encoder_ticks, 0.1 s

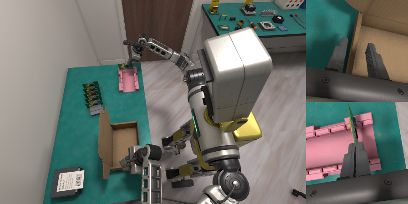R joints -13 57 40 94 -112 84 -20, 387 -573 108, 50 3 -86, 6 -100 0, 1. L joints 81 36 -92 131 -135 94 97, 412 95 120, 58 2 -82, 4 -100 0, 32. Torso joints 423. Base. Camera 323 219 894, -8 -51 -86, -99 10 4
1902,2698,2500,3117,770,3009,1823,1,2974,2452,1000,3538,513,3116,3151,32,423,0,0,2048

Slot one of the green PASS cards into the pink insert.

1891,2696,2521,3095,769,3010,1801,0,2975,2452,999,3538,513,3116,3152,32,423,0,0,2048
